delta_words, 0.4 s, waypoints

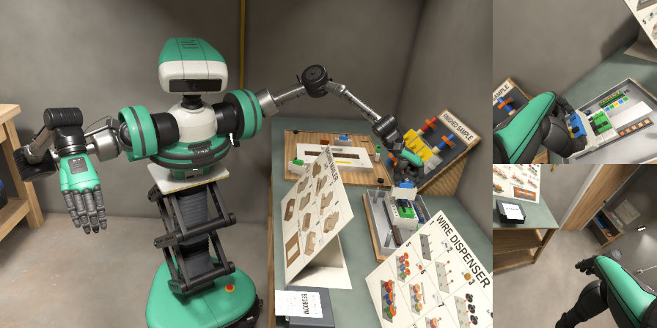R -336 517 678, 0 100 0, 51 0 -86, 96, tips 15 -12 123, 21 106 124, 4 106 125, -13 107 122, -28 104 102. L 554 640 1029, 1 100 -1, -100 1 9, 25, tips 15 -19 124, 14 -73 125, 7 -45 63, -10 -43 56, -22 -42 51. Base. Camera 826, 1 49 87, 100 -3 0

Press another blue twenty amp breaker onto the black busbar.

R away 1 tipaway 0 L away 1 tipaway 0 close 15t501482496i502518496m500500500r500500501l500500500 B500500468
